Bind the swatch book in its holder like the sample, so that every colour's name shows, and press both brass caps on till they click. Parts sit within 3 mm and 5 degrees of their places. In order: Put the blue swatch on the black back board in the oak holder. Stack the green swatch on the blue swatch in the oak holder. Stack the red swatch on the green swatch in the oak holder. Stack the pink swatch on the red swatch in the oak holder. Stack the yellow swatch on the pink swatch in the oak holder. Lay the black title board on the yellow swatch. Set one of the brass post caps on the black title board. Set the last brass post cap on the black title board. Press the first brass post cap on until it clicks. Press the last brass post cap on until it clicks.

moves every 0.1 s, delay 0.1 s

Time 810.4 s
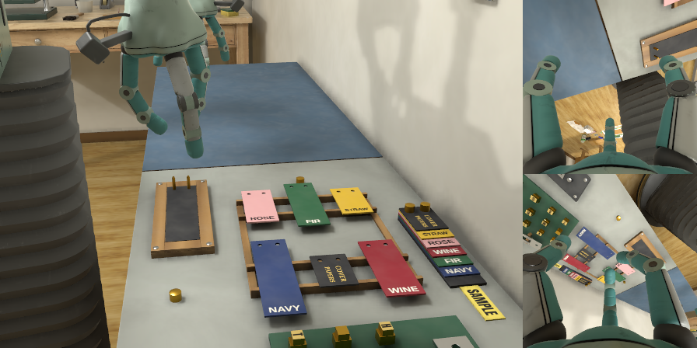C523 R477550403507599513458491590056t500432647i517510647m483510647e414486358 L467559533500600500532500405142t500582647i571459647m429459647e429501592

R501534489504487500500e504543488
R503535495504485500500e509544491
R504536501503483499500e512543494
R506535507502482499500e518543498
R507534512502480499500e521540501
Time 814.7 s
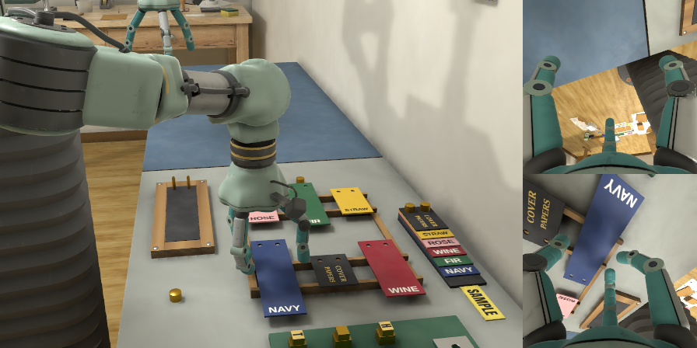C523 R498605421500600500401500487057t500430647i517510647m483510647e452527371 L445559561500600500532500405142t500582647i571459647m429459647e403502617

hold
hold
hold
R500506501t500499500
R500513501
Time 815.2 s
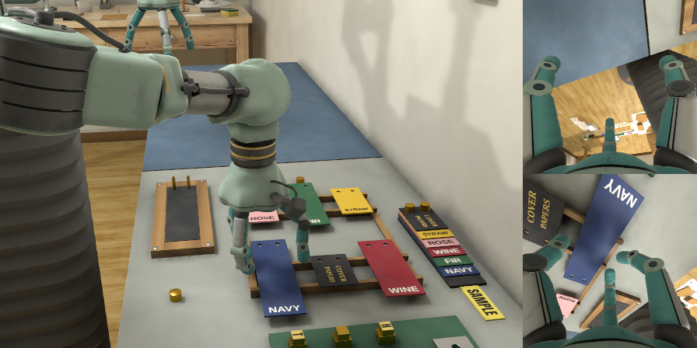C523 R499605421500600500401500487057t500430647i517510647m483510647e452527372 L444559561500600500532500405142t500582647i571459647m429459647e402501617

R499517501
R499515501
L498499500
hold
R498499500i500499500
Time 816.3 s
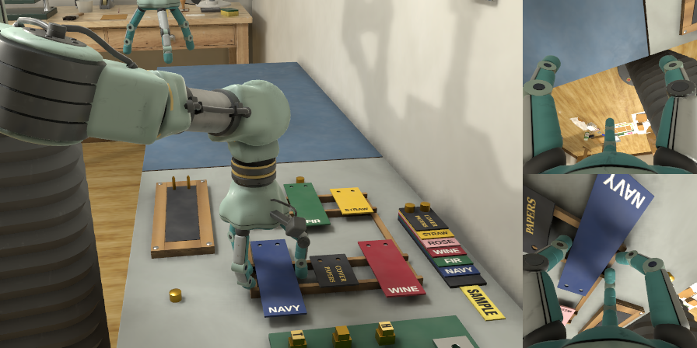C523 R499611421500600500401500487052t500435647i516509646m484509647e452529373 L444559561500600500532500405142t500582647i571459647m429459647e402502617

Rt500504500m503498500
Rt500504499
Rt500505500m503498499
Rt500506499i499499500m504497498
Rt500508500
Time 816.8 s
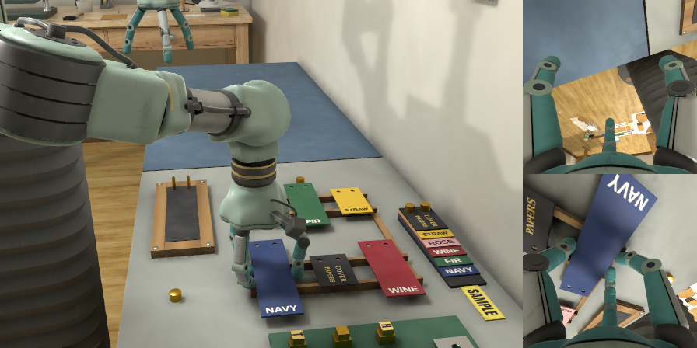C523 R499611421500600500401500487046t500440647i514509647m487509647e452529372 L444559561500600500532500405142t500582647i571459647m429459647e402501618

Rt500509500m502497499
Rt500509500
Rt500509500
hold
hold
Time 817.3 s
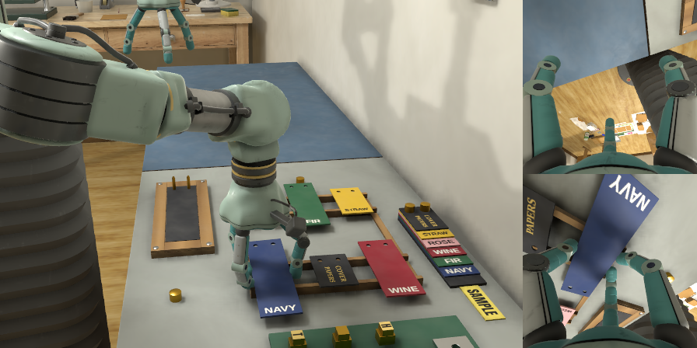C523 R499611421500600500401500487045t500442646i514510647m487510647e452529372 L444559561500600500532500405142t500582647i571459647m429459647e402501617

R499487500
R498476502
R490469511
R479471522500499500500
R469481533
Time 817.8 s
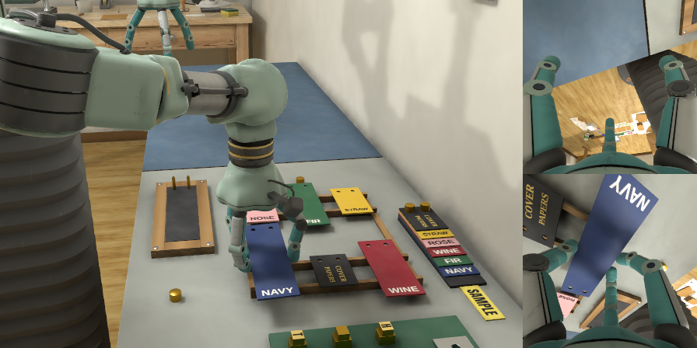C523 R497604423500600500401500487045t500442646i514510647m487510647e452527372 L444559561500600500532500405142t500582647i571459647m429459647e402501617

R463490539
R460497542
R459499542500499500500
R459499542
R459499543
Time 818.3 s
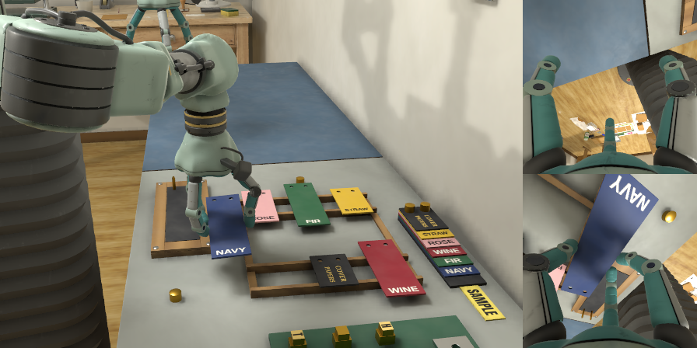C523 R478600443500600499401500486045t500442646i514510647m487510647e457528377 L444559561500600500532500405142t500582647i571459647m429459647e402502617

R460499542e524508529
R462499539500499501500e525506533
R468501532
R475503525
R485503514
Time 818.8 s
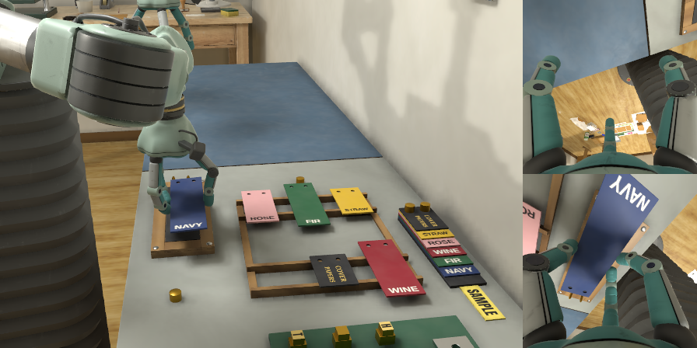C523 R463601458500600499401500485045t500442646i514510647m487510647e466531388 L444559561500600500532500405142t500582647i571459647m429459647e402501618

hold
hold
hold
hold
hold
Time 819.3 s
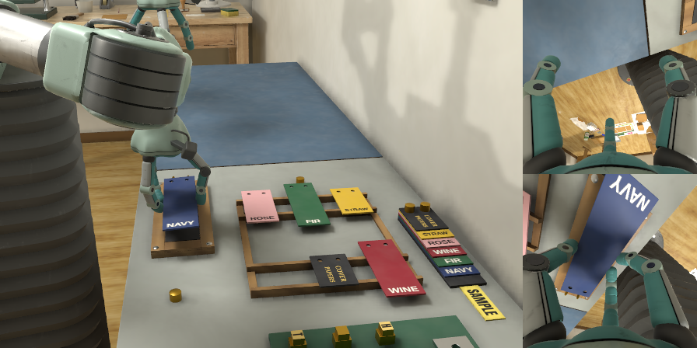C523 R460602461500600499401499485045t500442646i514510647m487510647e468533392 L444559561500600500532500405142t500582647i571459647m429459647e402501618

hold
hold
R500499500
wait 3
R498499509
R497500518500500501500
R496501527500500502500
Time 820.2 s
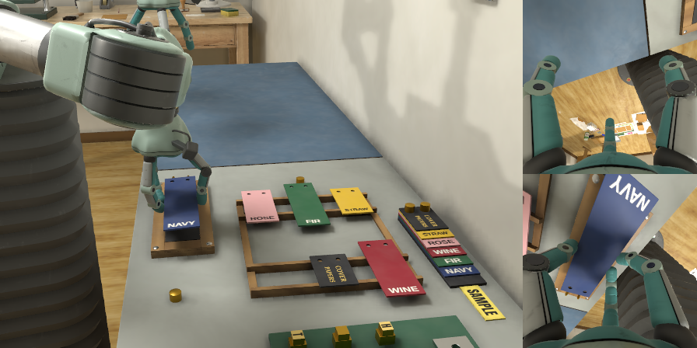C523 R460602461499600499401499485045t500442646i514510647m487510647e468533393 L444559561500600500532500405142t500582647i571459647m429459647e402501618

R495501529499500502500
R495501525499500502500
R496501518499500502500
R498501509
R499501503
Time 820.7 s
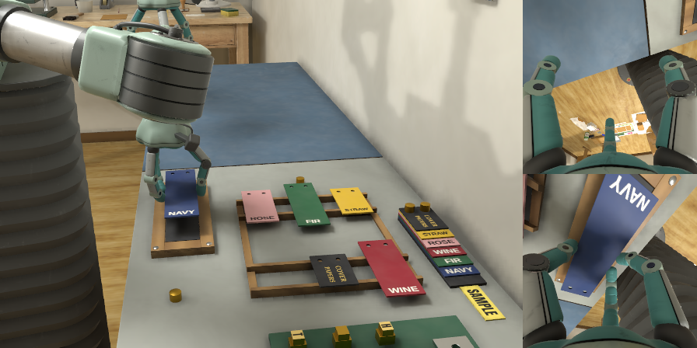C523 R459603474496600498401496485045t500442646i514510647m487510647e474536407 L444559561500600500532500405142t500582647i571459647m429459647e402501618

R499502499
R499503499
R499504499
R499505500
R498506500500501500500
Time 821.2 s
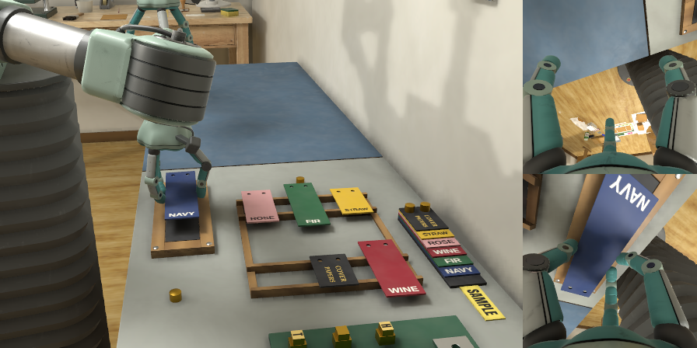C523 R459604474496600498401495485045t500442646i514510647m487510647e474537407 L444559561500600500532500405142t500582647i571459647m429459647e402501618

R498507500500502500500
R497508500500503500500
R497507500500503500500
R498504500
R499501500
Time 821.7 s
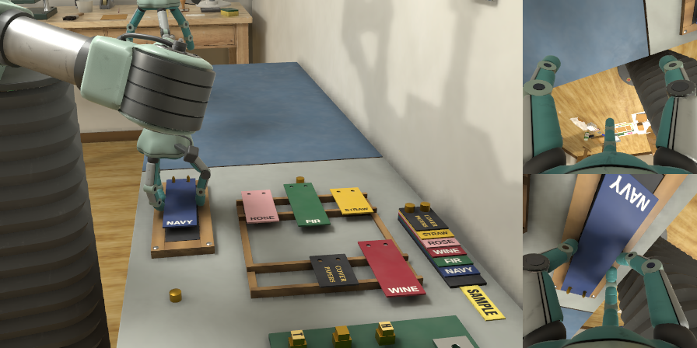C523 R458608474495600498401495488045t500442646i514510647m487510647e473540407 L444559561500600500532500405142t500582647i571459647m429459647e402501618

hold
hold
hold
Rt500493499i504498500m498501500
hold
Rt500493499
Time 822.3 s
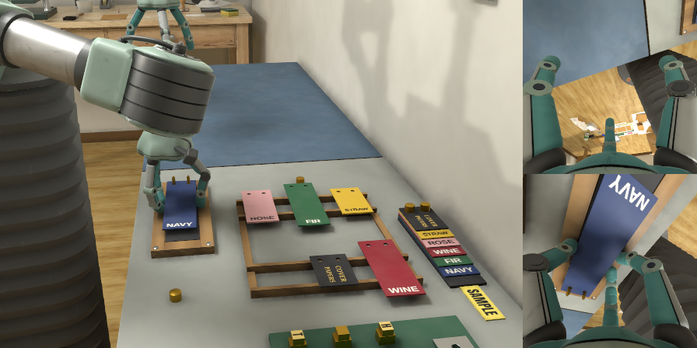C523 R458609474495600498401495489048t500440646i516510647m487511647e473540407 L444559561500600500532500405142t500582647i571459647m429459647e402501618

Rt500494499m498501500
Rt500498500i499501499m498499499
Rt500500501
hold
Rm499499500
Rt500499500
Rt500499500
hold
Rt500499500
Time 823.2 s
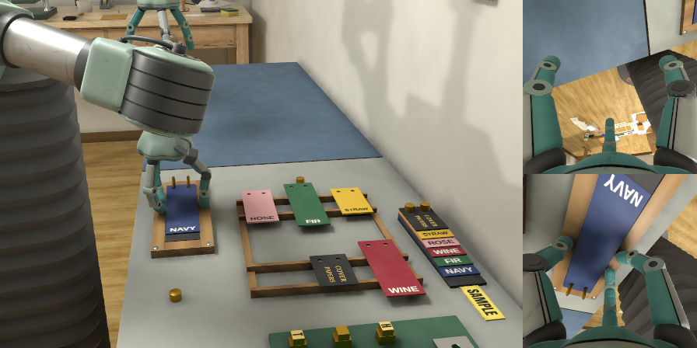C523 R458609474495600498401495489054t500433646i517509646m484510647e473540407 L444559561500600500532500405142t500582647i571459647m429459647e402501618

hold
R499497499t500497500
R502486500
R508475500
R527476502501500499500
R545485503
R559493505501500498500
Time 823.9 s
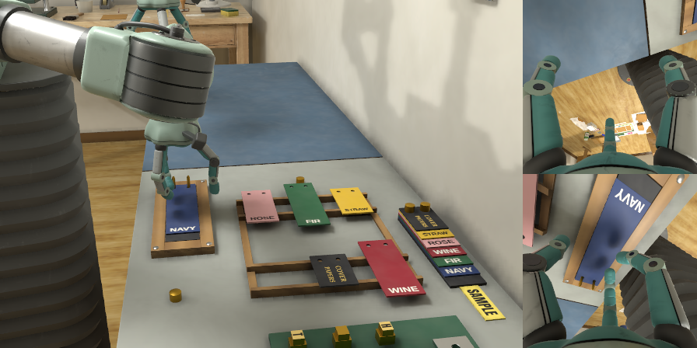C523 R464602474496600499401496489056t500431646i517509646m484509647e474536406 L444559561500600500532500405142t500582647i571459647m429459647e402501618

R563497505
R564498505500499498500
R564498504500499498500
R562500505
R559502504501500498500
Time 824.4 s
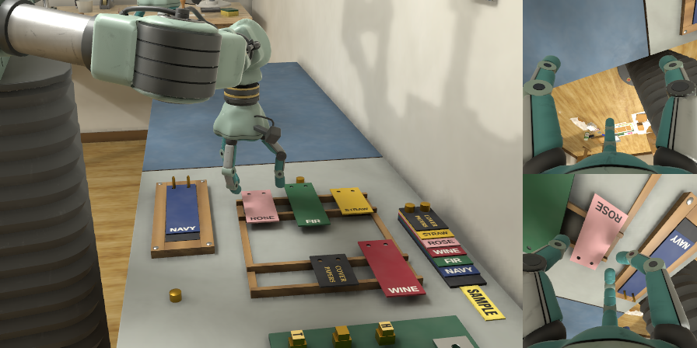C523 R497601477498600499401497488056t500431646i517509646m484509647e477531411 L444559561500600500532500405142t500582647i571459647m429459647e402501618

R549507504501500497500
R536510502
R520509501
hold
hold
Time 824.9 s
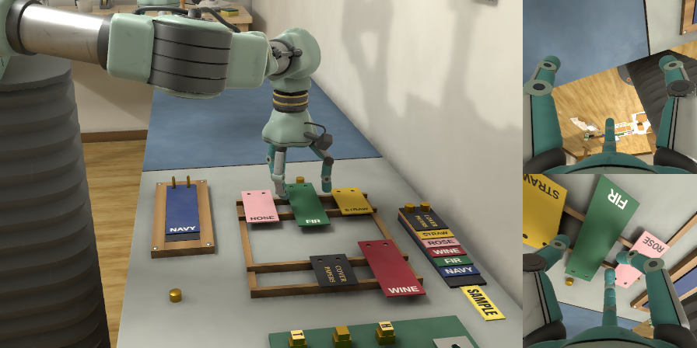C523 R513605479499600500401499488056t500431646i517509646m484509647e478532418 L444559561500600500532500405142t500582647i571459647m429459647e402501618

hold
hold
hold
R499506500t500499500
R499514501
R498517501500499500500
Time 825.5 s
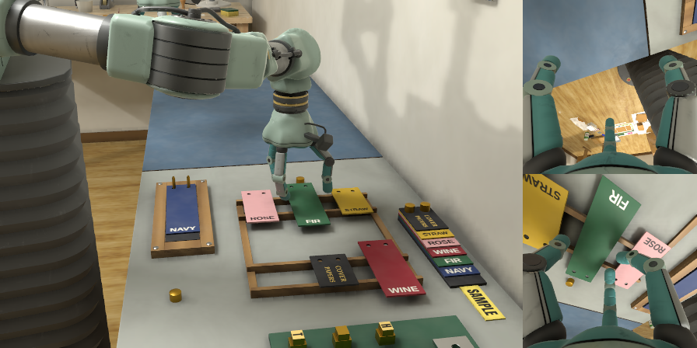C523 R513605479500600500401500488056t500430646i517509646m484509647e478533418 L444559561500600500532500405142t500582647i571459647m429459647e402501618

R498515500
R498508500
hold
Rm498501501
Rm496501501
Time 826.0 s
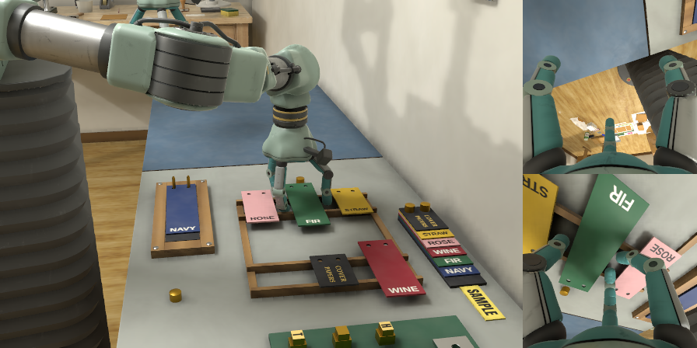C523 R513611479500600500401500487055t500430646i517509646m485509646e478536419 L444559561500600500532500405142t500582647i571459647m429459647e402501618

Rm495502502
Rt500509501i498499500m498500501
R499499500m502499500
Rt500508501
Rt500506500i498499500
Rt500506500i498499500m501499500
Rt500506500
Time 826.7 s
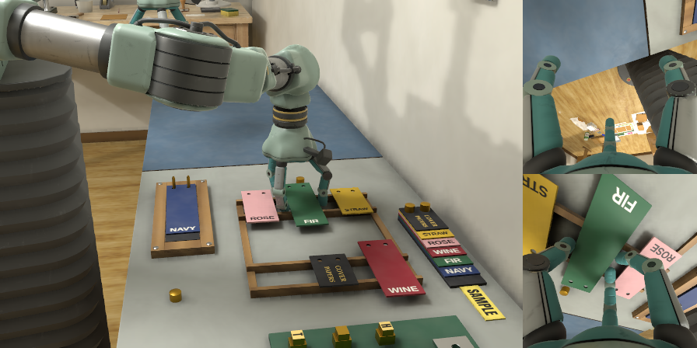C523 R513611479500600500401500487047t500439647i515509647m486509646e478536419 L444559561500600500532500405142t500582647i571459647m429459647e402501618

Rt500507500
Rt500508500i499498500m501498500
Rt500509500
Rt500509500m502498500
hold
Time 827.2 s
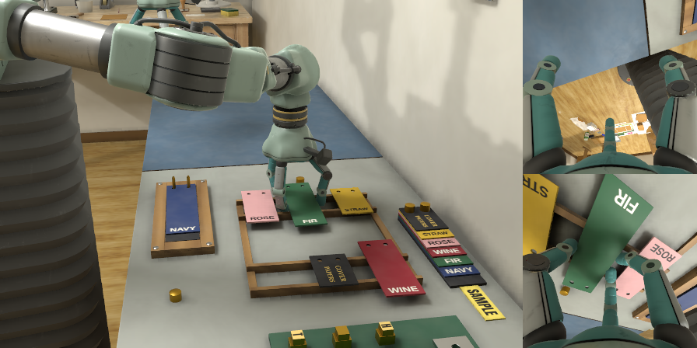C523 R513611479500600500401500487046t500442647i514510647m487510647e478536419 L444559561500600500532500405142t500582647i571459647m429459647e402501618

hold
R499488499
R497477499
R486469499
R471471499
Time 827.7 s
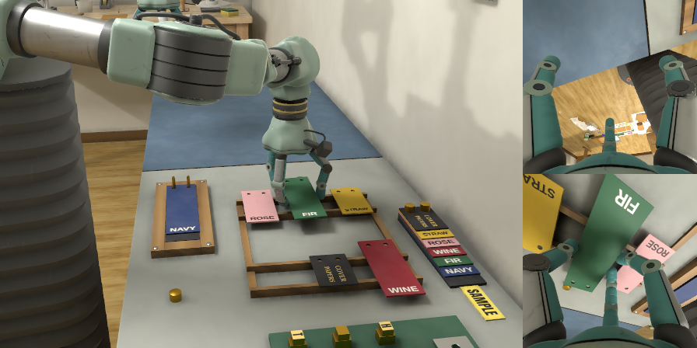C523 R512607479500600500401500487046t500443647i515511648m487511648e478534419 L444559561500600500532500405142t500582647i571459647m429459647e402501618

R456480499
R446490499500499500500
R442497498
R441500498
R442500498
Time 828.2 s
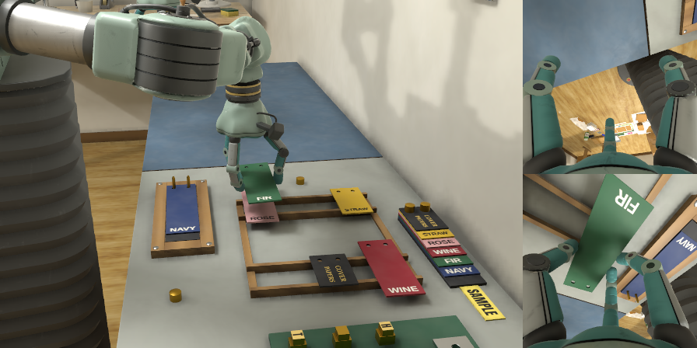C523 R490600478501600500401501486046t500443647i515511648m487511648e476531410 L444559561500600500532500405142t500582647i571459647m429459647e402501618

R442499498500499500500
R443499498
R445500499
R454502499500499501500
R465503499
